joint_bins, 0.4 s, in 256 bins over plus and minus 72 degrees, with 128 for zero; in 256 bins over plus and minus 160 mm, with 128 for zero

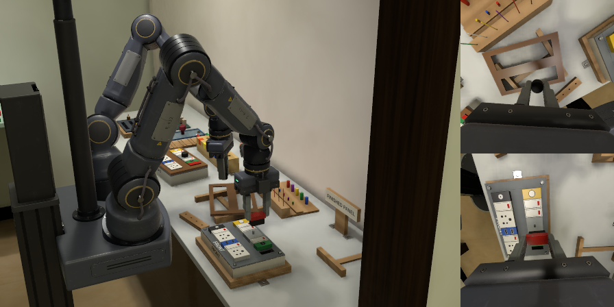R joints 1 19 1 120 -29 45 -70, 376 -236 891, 0 1 -100, 100 1 0, 43. L joints -14 34 12 112 -35 46 12, 404 62 886, 4 -3 -100, -64 -77 0, 24. Torso joints 486. Base. Camera -200 -1430 1576, 36 86 -36, 92 -40 -2

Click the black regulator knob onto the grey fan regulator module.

128 128 128 128 128 128 128 77 128 128 128 128 128 128 128 2 128 126 83 128
